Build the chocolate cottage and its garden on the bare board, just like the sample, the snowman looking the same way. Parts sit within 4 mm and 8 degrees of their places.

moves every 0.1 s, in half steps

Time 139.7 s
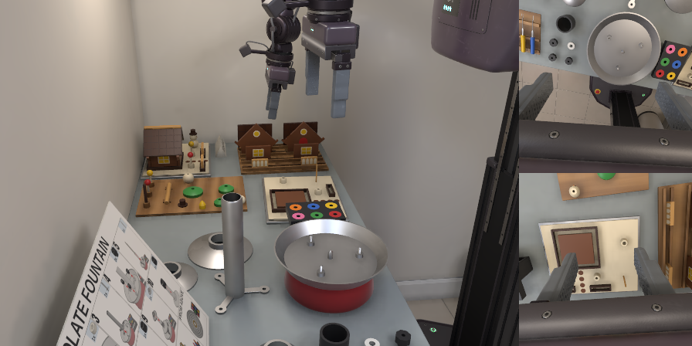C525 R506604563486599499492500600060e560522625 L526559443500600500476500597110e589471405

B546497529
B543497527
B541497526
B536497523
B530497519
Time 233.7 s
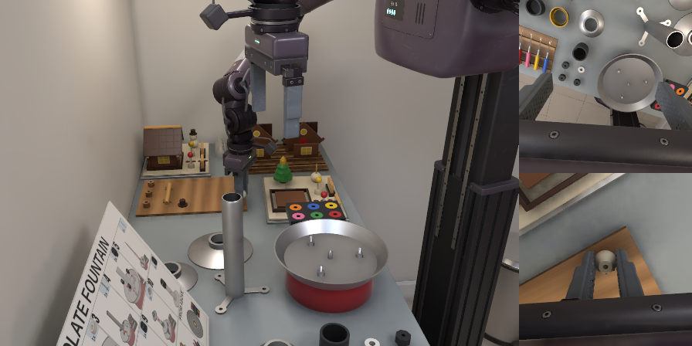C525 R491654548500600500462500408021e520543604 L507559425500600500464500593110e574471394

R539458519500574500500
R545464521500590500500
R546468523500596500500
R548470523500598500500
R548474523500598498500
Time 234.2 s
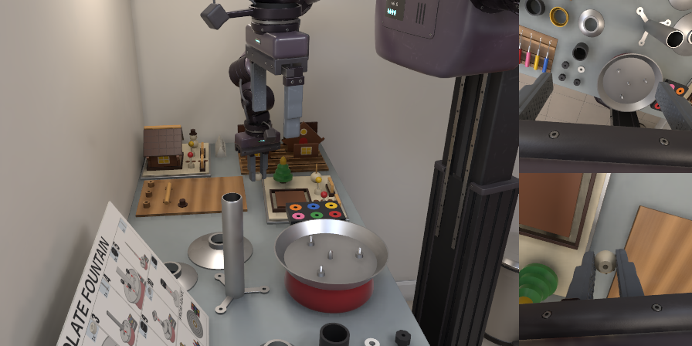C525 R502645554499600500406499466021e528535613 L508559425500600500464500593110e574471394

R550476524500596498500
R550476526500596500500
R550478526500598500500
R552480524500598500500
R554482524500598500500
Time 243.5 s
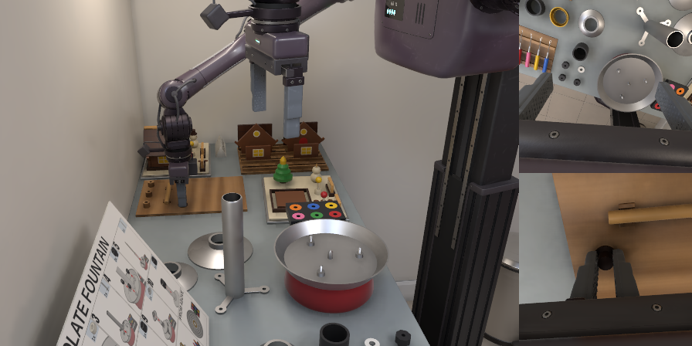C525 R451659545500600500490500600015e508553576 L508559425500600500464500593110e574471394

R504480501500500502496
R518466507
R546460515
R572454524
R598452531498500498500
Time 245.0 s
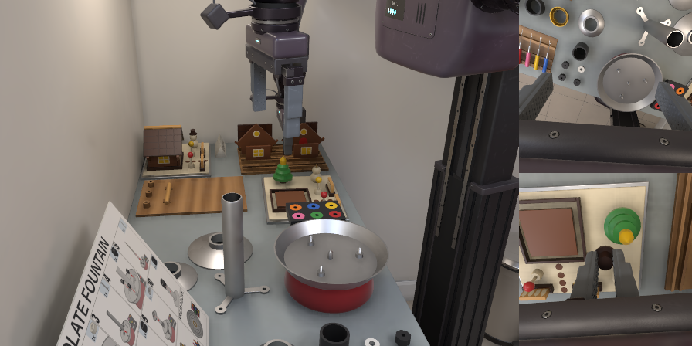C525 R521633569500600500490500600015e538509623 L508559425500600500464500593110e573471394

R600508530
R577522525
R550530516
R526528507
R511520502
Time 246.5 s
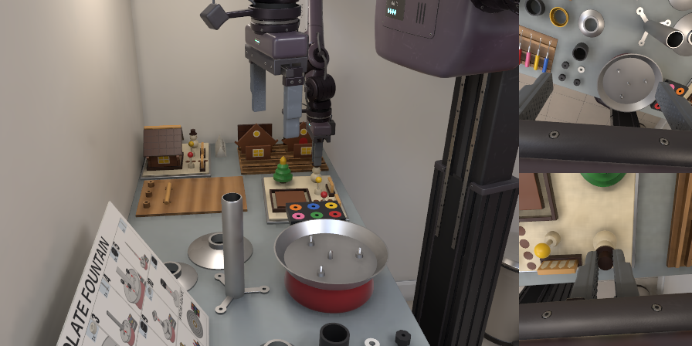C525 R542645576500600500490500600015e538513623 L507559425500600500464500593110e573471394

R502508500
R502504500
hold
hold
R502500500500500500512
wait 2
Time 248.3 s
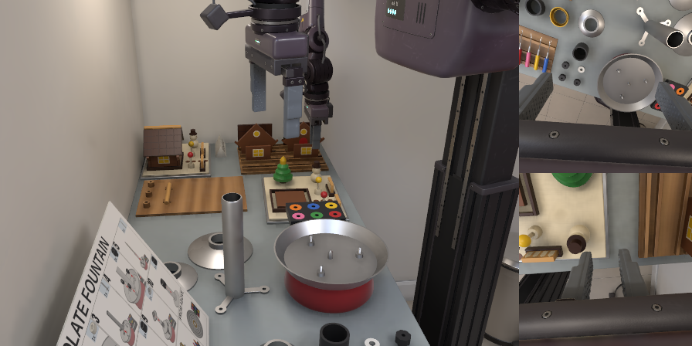C525 R541635589501600500490500600027e540496622 L507559425500600500464500593110e573471394

R493494612500498502500
R494504608
R494512589
R498520568
R499522543
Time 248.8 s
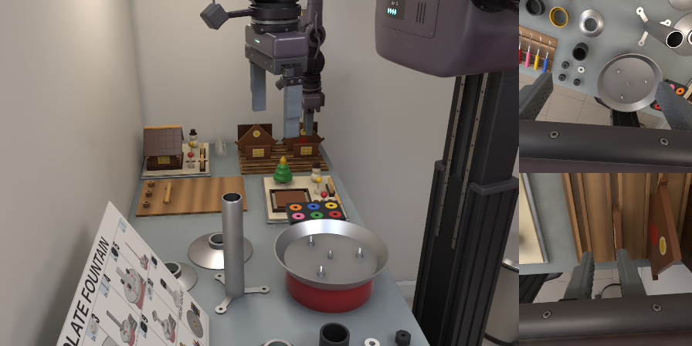C525 R539637615500600500489500599024e541492621 L507559425500600500464500593110e573471394

R501520522
R504514507
hold
R502500498
hold
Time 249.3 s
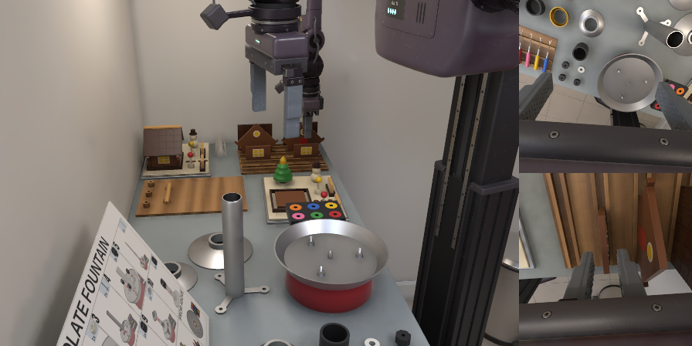C525 R539640618500600500489500599024e540495622 L508559425500600500464500593110e573471394

hold
hold
R502512500
R502528498
R502536500498502500500
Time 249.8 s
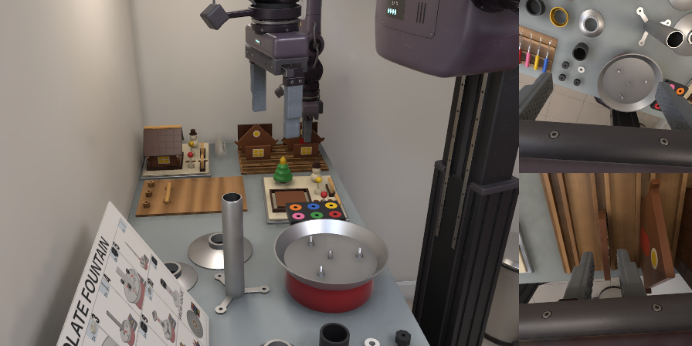C525 R539644618500600500490500599024e540498623 L508559425500600500464500593110e573471394

R502538500
R504532497
R504524497502500502483
R502512500
R502502500500500500500
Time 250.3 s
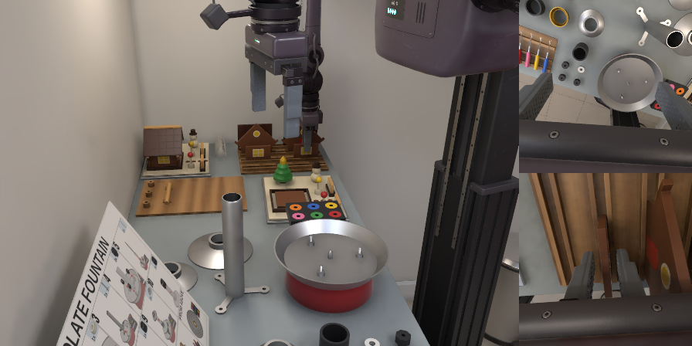C525 R539651618500600500490500600016e539506623 L507559425500600500464500593110e573471394

hold
hold
R502498500500500500497
hold
hold
R502496500
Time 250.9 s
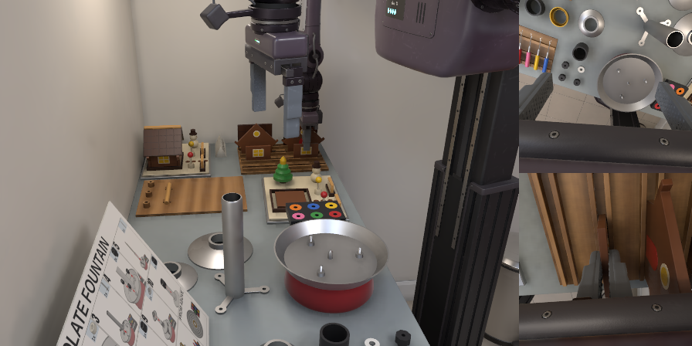C525 R539651618500600500490500600007e539506623 L507559425500600500464500593110e573471394

R502486500
R501472496
R499458484
R495450464
R485442440
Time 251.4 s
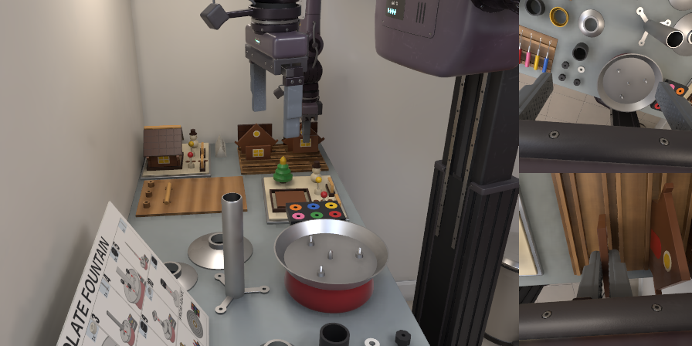C525 R537641613500600500490500600007e540498623 L508559425500600500464500593110e573471394

R479436417500502500500
R474438403
R472446395500502500500
R473456391500504500500
R472466387
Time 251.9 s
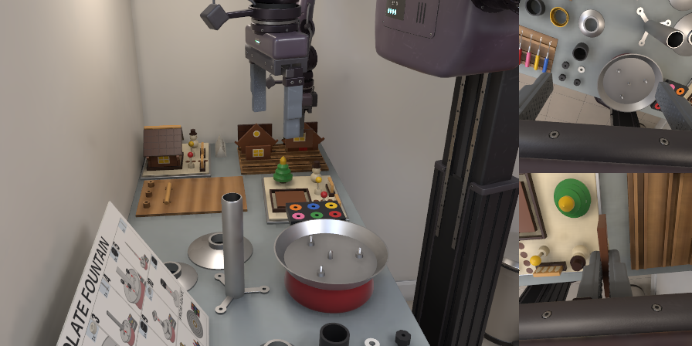C525 R530627585500600500493500600007e542491622 L508559425500600500464500593110e573471394

R470484386500502500500
R469504388500502500500
R474532405
R481554428500502500500
R491562457
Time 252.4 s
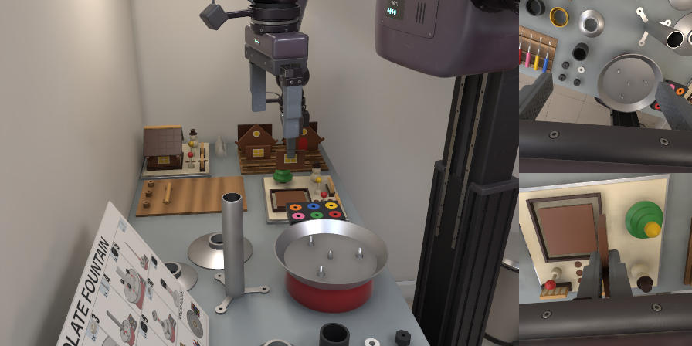C525 R522634560500600500495500600007e535518621 L507559425500600500464500593110e573471394

R499560478
R502546491
R504528497
hold
R502502500
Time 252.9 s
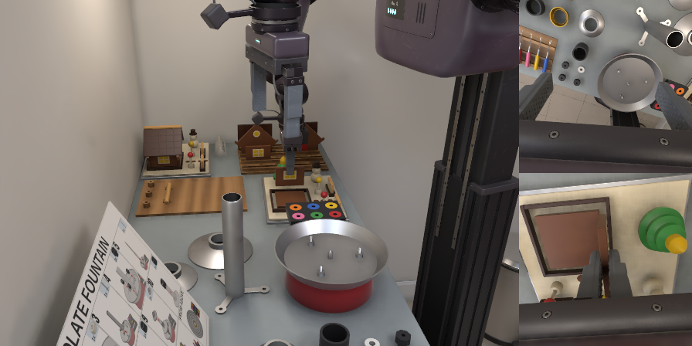C525 R522643558500600500495500600007e534529619 L508559425500600500464500593110e573471394

hold
hold
R502508500
R502516500
R502518500
R500514500
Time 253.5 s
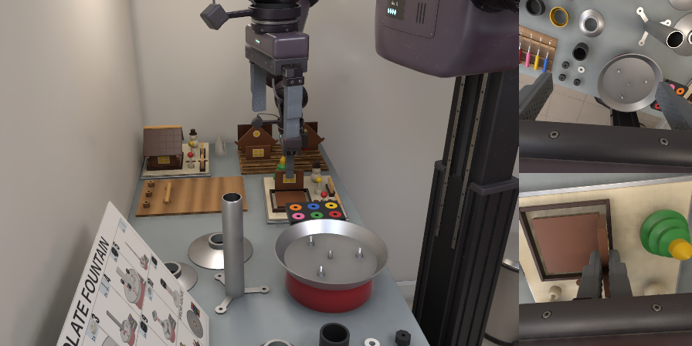C525 R522646558500600500495500600007e534531618 L508559425500600500464500593110e573471394

R502512500
R502512500
R502510500
R502508500
hold
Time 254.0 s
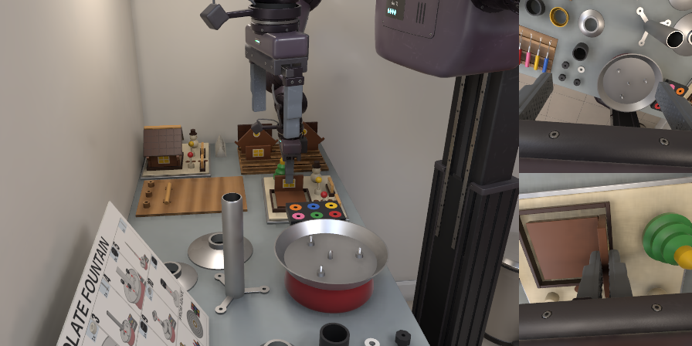C525 R522650558500600500495500600007e534533618 L508559425500600500464500593110e573471394

hold
hold
hold
R502500500500500500512
hold
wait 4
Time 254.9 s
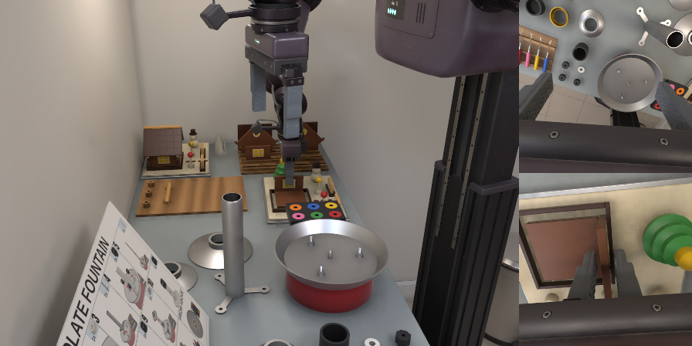C525 R522650558500600500495500600019e534533617 L507559425500600500464500593110e573471394

R504492499
R504478499
R500462502
R497446507
R492442528500500500505
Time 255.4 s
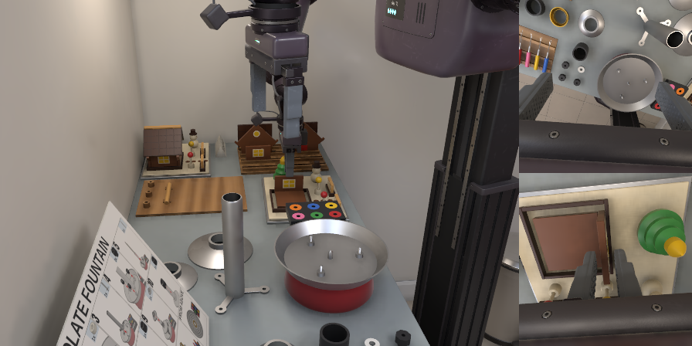C525 R522642559500600500495500600019e534527619 L508559425500600500464500593110e573471394

R480450561502498500500
R471462588500496500500
R463474608
R461486616500498500500
R459494617500496500500
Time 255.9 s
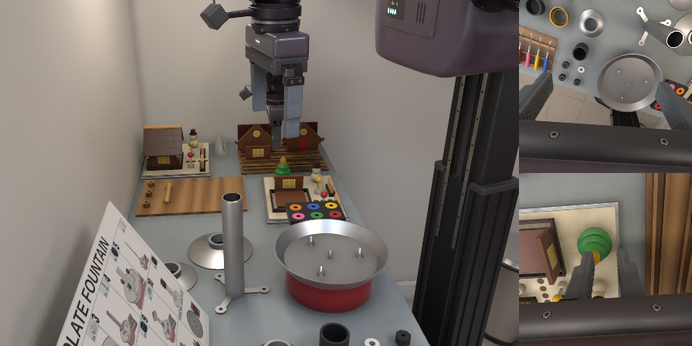C525 R514633580500600500493500600024e538505623 L508559425500600500464500593110e573471394

R460502614500496500500
R464508610500496500500
R469514594
R477520574
R486524550
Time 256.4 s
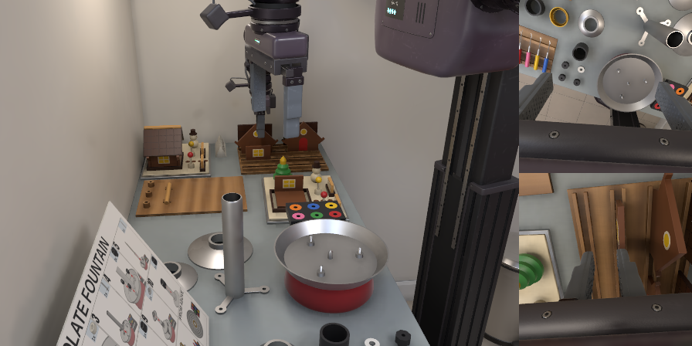C525 R502637611500600500490500599024e539502623 L507559425500600500464500593110e573471394

R495522526
R500514508
hold
R502498500
R502498500
hold
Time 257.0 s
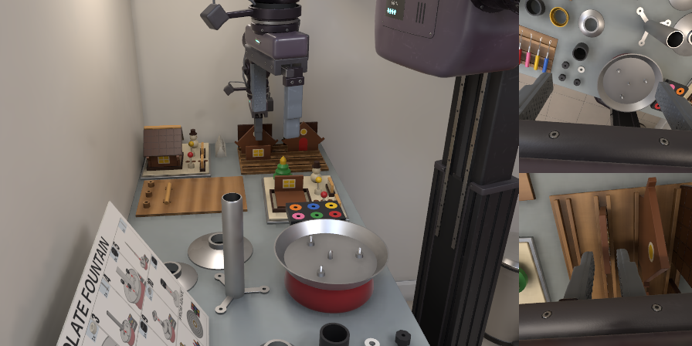C525 R501640614500600500490500599024e538505623 L508559425500600500464500593110e574471394

R502506500
R502520500500500502500
R502530498
R502536498
R502536500
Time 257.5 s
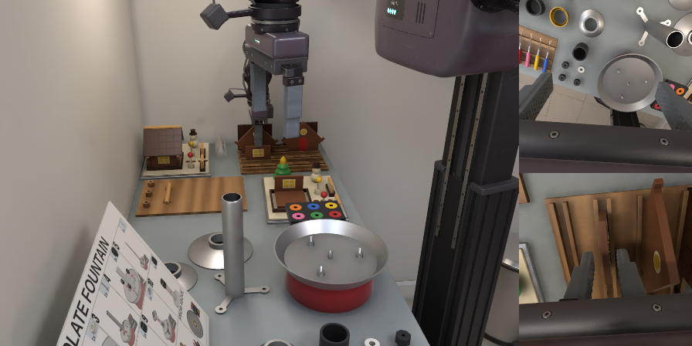C525 R501647614500600500490500599024e537511623 L507559425500600500464500593110e573471394

R502530500
R504518499500500500483
hold
hold
hold
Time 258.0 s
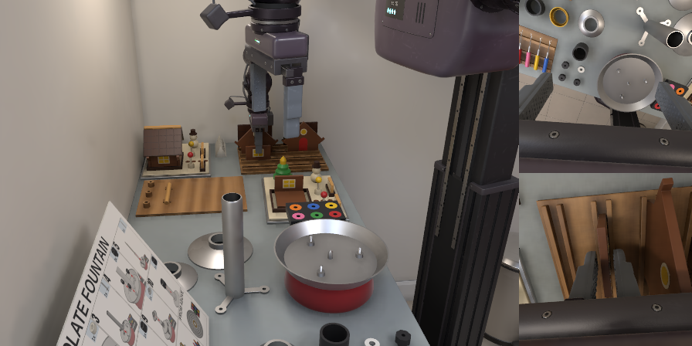C525 R501651614500600500490500599009e537515622 L508559425500600500464500593110e574471394

hold
hold
R502490500
R502478500500500500497
R503458493
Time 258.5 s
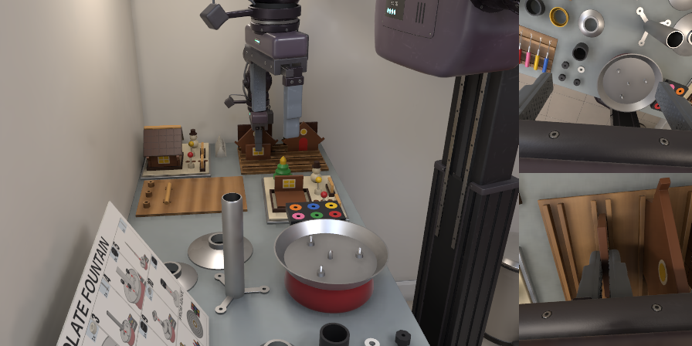C525 R501649614500600500490500599007e537513622 L507559425500600500464500593110e573471394

R505436485
R512424461
R520422430500502500500e516444501
R527430404e516460501
R533444391500502500500
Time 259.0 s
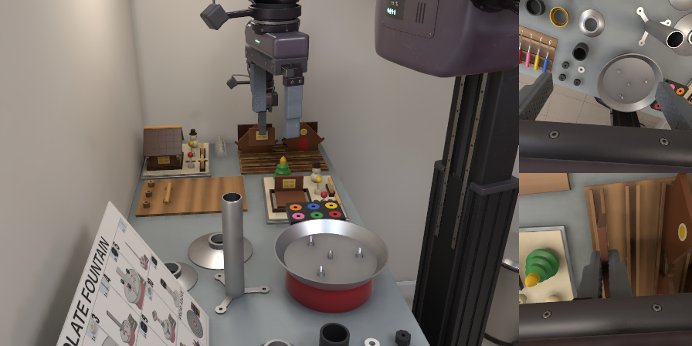C525 R505631600500600500491500600007e540498623 L508559425500600500464500593110e574471394

R533460385500502500500
R534472380500502500500
R536484378500502500500
R534494379500502500500
R534504379
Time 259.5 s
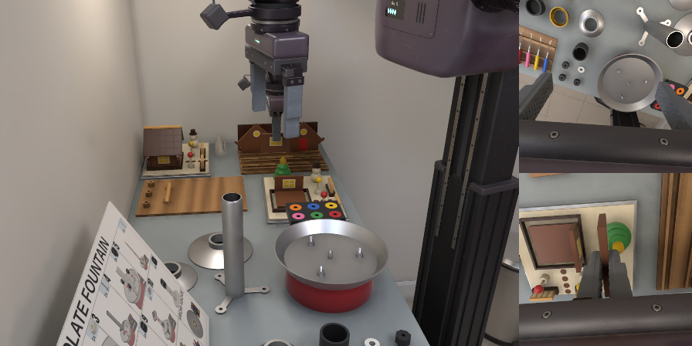C525 R514624567500600500493500600007e537509623 L507559425500600500464500593110e573471394

R534516379500502500500
R533532385500504500500
R530548398
R526558419
R518560447e489568455
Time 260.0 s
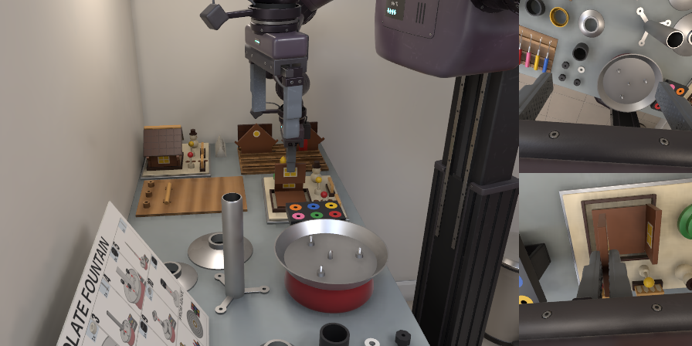C525 R522634539500600500495499600007e529544610 L507559425500600500464500593110e573471394

R511552473
R506536489
R504520497
hold
R502500500
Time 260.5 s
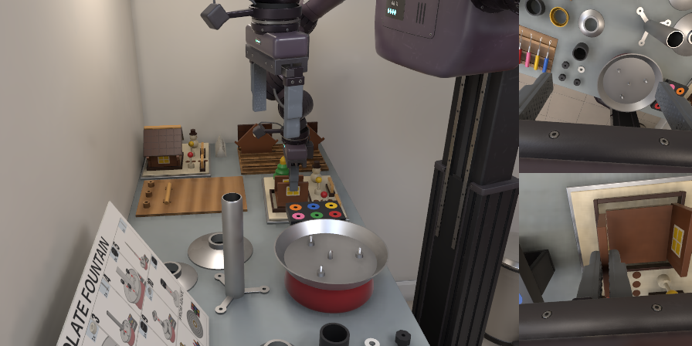C525 R523643535500600501495499600007e529549606 L508559425500600500464500593110e574471394

hold
hold
R502508500
R502518500
R502518500
R502514500
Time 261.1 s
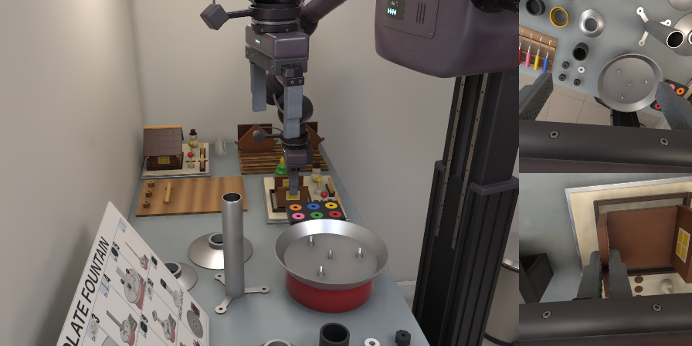C525 R523647535500600500495500600007e530550606 L508559425500600500464500593110e573471394

R502512500
R502512500
R502510502
R502508502
R502504500
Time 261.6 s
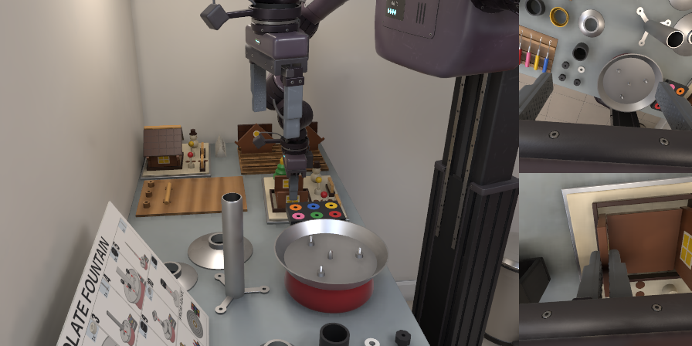C525 R523650535500600500495500600007e530551605 L508559425500600500464500593110e573471394

hold
hold
R502502500500500500512
hold
hold
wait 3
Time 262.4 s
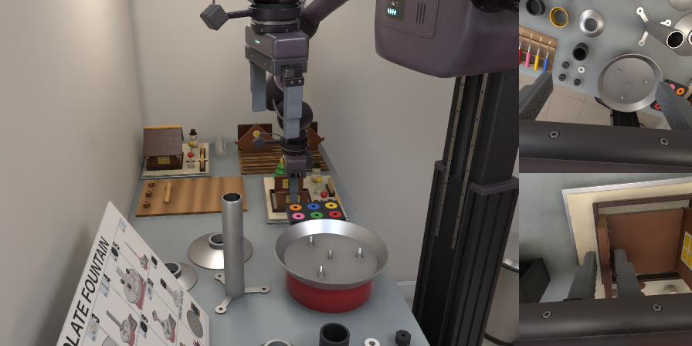C525 R523650535500600500495500600019e530552605 L507559425500600500464500593110e573471394

R502490500
R502478500
R502466502
R504456507
R505454523500500500505
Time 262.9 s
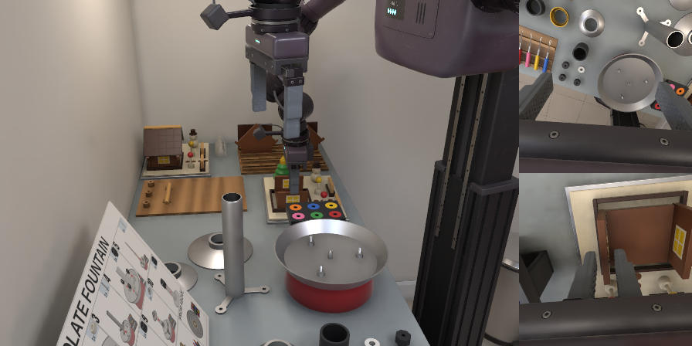C525 R523643535500600500495500600019e530549607 L508559425500600500464500593110e573471394

R509460551
R514464579
R519466602500498500500
R522468614
R521470618498496500500
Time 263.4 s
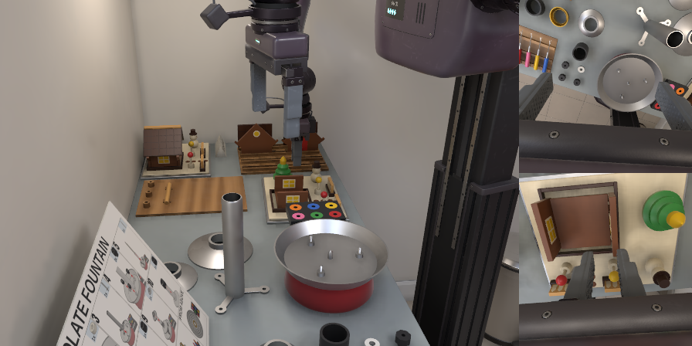C525 R527633558500600500494500600024e535522621 L508559425500600500464500593110e573471394

R521472618
R519472621500498500500
R519474621500498500500e524392487
R519478621e521412483
R521480620500498502500
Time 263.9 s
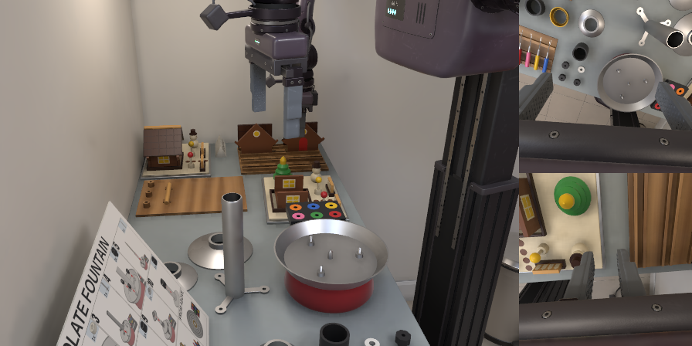C525 R531627591500600500491500600024e541487620 L507559425500600500464500593110e573471394

R523482622
R521486618500498500500
R520492614
R516498599
R516504578
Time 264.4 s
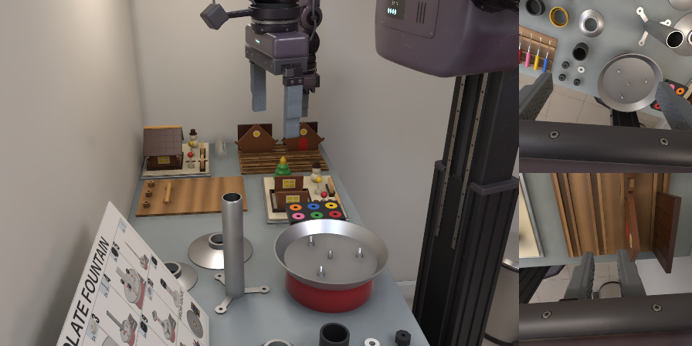C525 R536624621500600500490500599024e542479617 L508559425500600500464500593110e573471394

R513508554
R508512531
R505510513
hold
hold
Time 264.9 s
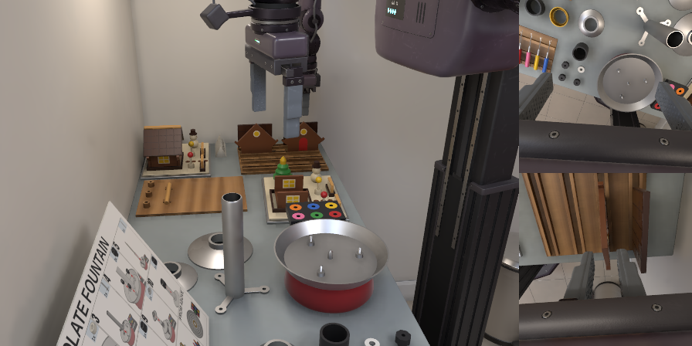C525 R537626632500600500490501599024e542482618 L507559425500600500464500593110e573471394

hold
hold
R502510500
R502520500
R504530497
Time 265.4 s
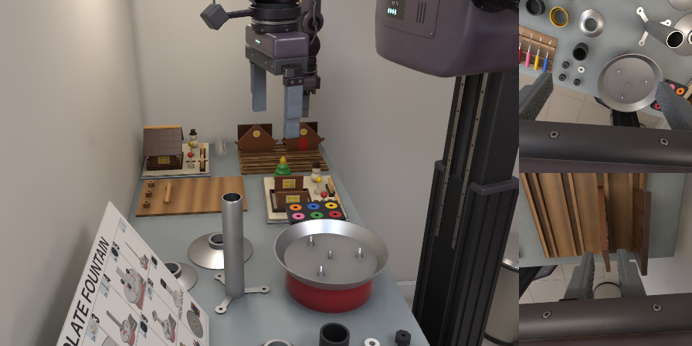C525 R537629632500600500490500599024e542484619 L508559425500600500464500593110e573471394

R504534497
R504536497
R502532500
R502524500
R502518500500500502483
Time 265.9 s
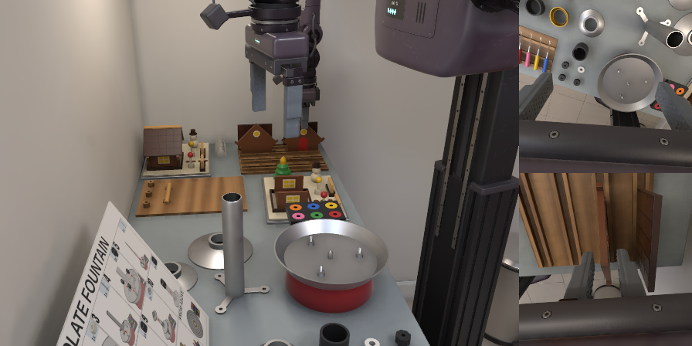C525 R537638632500600500490500599024e540493622 L507559425500600500464500593110e573471394

hold
hold
hold
hold
hold
hold
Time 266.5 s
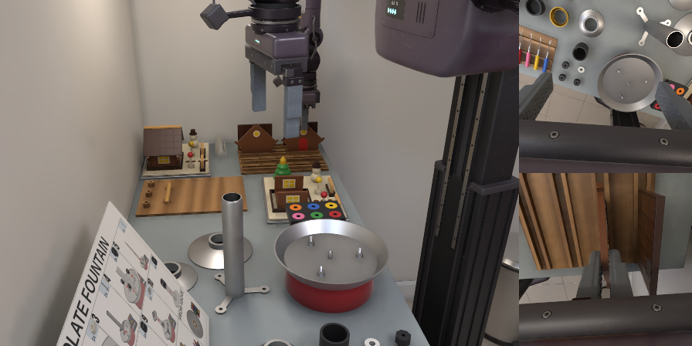C525 R537639632500600500490500599007e540494622 L508559425500600500464500593110e573471394

R502498500500500500497e511502504
Re518504507
Re522502508
Re524502507
Re524502507
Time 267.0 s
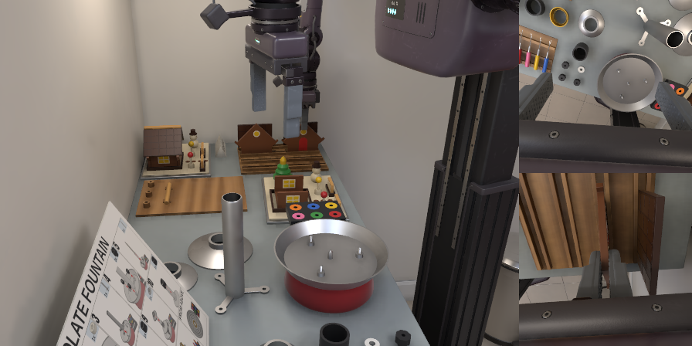C525 R537639632500600500490500599007e545494623 L508559425500600500464500593110e573471394

Re524504507
Re526502507
Re526506507
Re528504506
Re528508506
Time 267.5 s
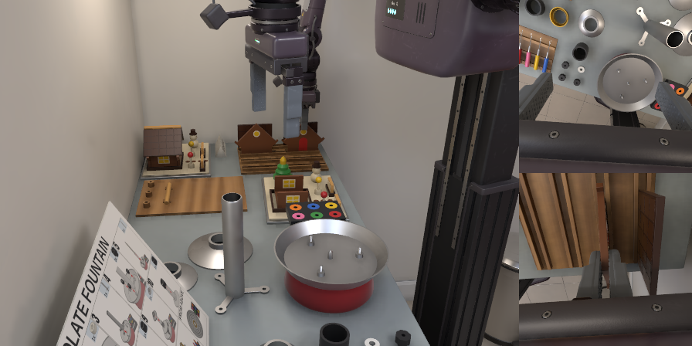C525 R537639632500600500490500599007e552495625 L507559425500600500464500593110e573471394

Re530508506
Re530510506
Re532510506
Re529512504
Re531512504
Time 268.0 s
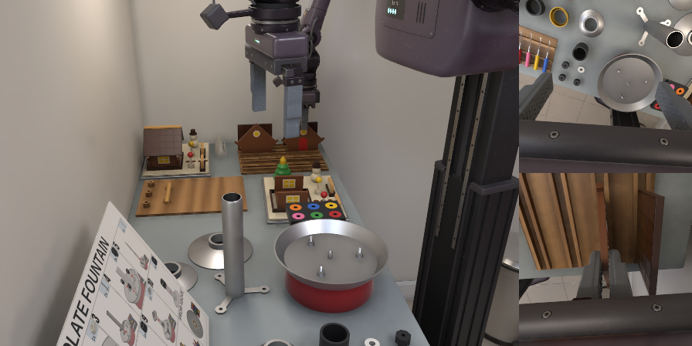C525 R537639632500600500490500599007e561497627 L508559425500600500464500593110e573471394

Re540518504
Re537516502
R504488499
R504474497
R503460483500494500500
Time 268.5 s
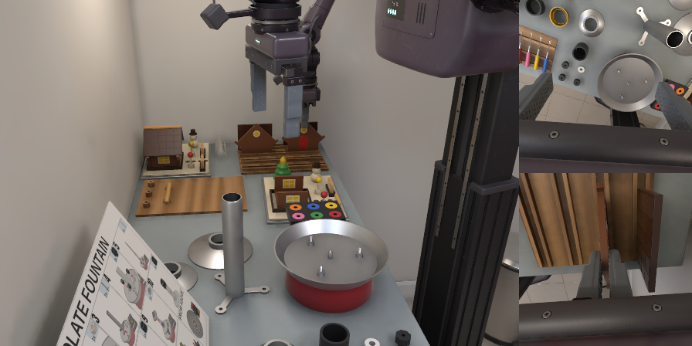C525 R538637631500600500490500599007e570498627 L508559425500600500464500593110e573471394

R501450463500484500500
R500446431500462502500
R500450400501440504500
R498458384499428504500e505476493
R497466376496422503500e496488499
